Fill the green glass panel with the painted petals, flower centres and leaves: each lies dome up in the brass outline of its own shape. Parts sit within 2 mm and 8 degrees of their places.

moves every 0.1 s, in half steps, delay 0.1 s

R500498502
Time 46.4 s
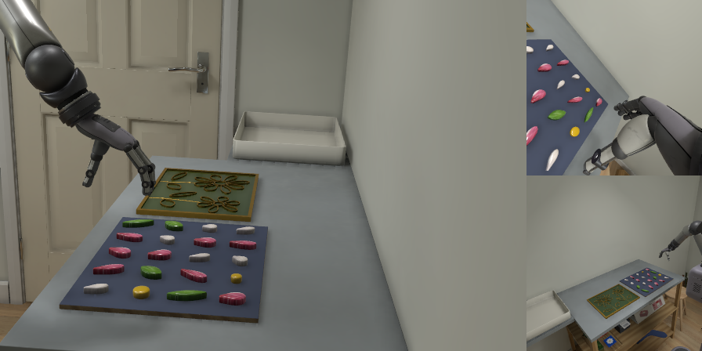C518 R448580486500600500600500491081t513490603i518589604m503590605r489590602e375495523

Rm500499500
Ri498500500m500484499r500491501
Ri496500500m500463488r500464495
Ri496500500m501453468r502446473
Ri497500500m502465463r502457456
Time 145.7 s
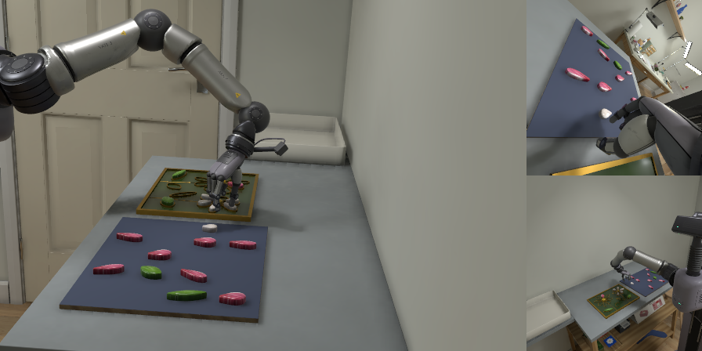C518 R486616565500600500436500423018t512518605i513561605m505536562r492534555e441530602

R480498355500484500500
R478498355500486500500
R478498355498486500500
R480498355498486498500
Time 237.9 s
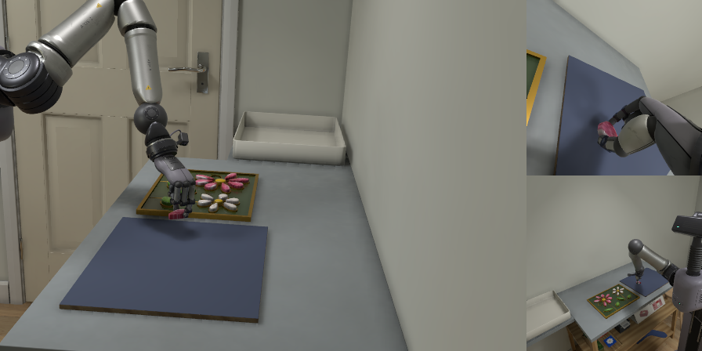C518 R465617560500600499570499429012t513522604i513555605m505537553r492535548e422513611

R517498655502446500500e435500543
R517498653502446500500
R519498653502446500500
R519498655502446500500
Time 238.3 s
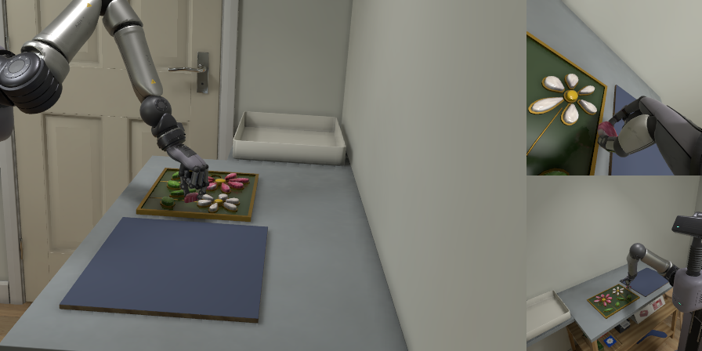C518 R468617587500600499589500455012t513522604i513555605m505538553r492536547e409513620

R519498655502446500500
R517498655500446500500
R517498653500446500500
R517498651500446500500
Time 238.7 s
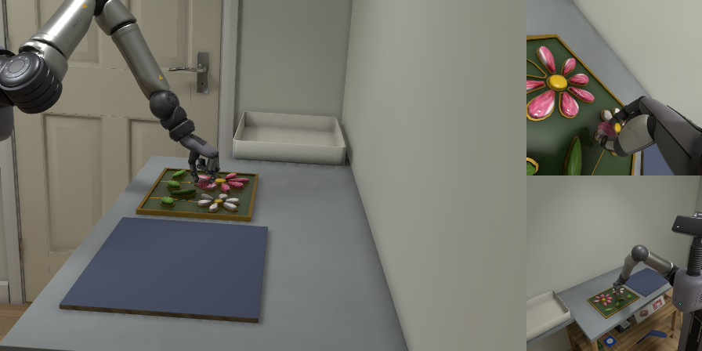C518 R472617614500600500599500486012t513522604i513555605m505538553r492536547e404514623

R516502643502450500500
R516508629502454500500
R513516602502464500500
R510520576502474498500
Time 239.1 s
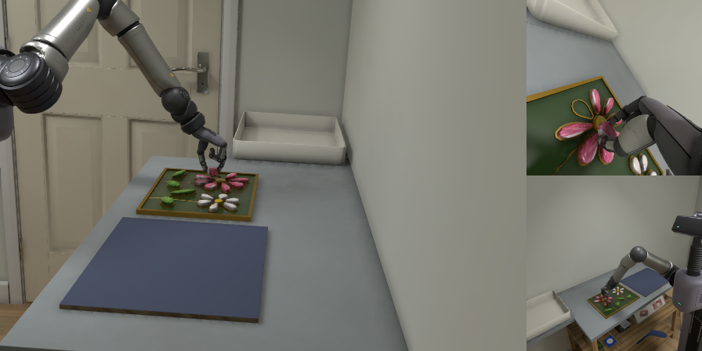C518 R475617640500600499599501517012t513522604i513555605m505538553r492536547e406516624

R505522543502484498500
R499522522
R497518506
R498512500
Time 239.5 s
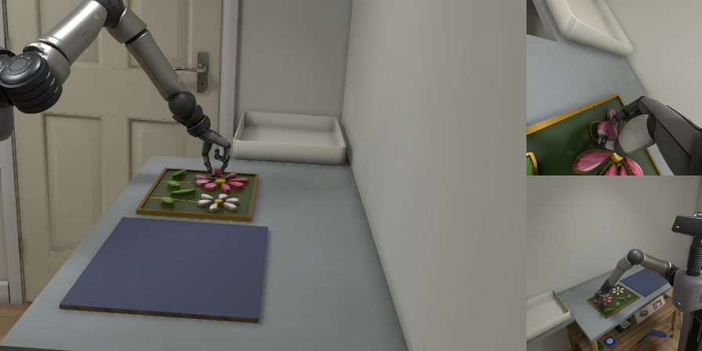C518 R477621650500600500596500529012t513522604i513555605m505538553r492536547e410520625

R498506498
hold
hold
hold
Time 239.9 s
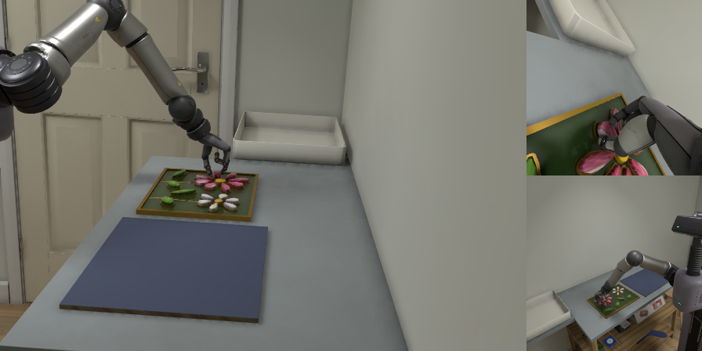C518 R477623650500600500596500530012t513522604i513555605m505538553r492536547e410522626

R498500502
hold
R498504504
R498506502
hold
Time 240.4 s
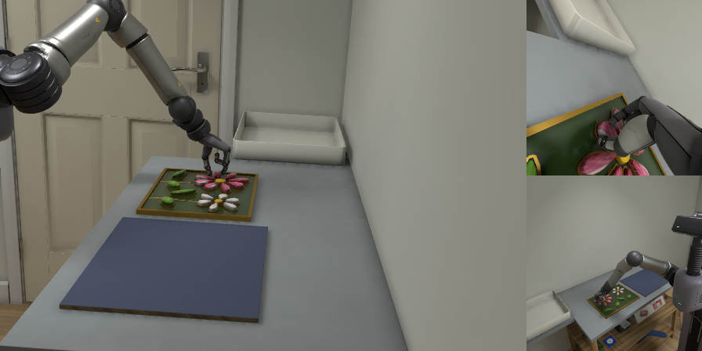C518 R477624650500600500596500529012t513522604i513555605m505538553r492536547e410522627

R498502500t500508498i501492498
Rt500503500i500497500
Rt500499500i500501500
Rt500498500i500502500
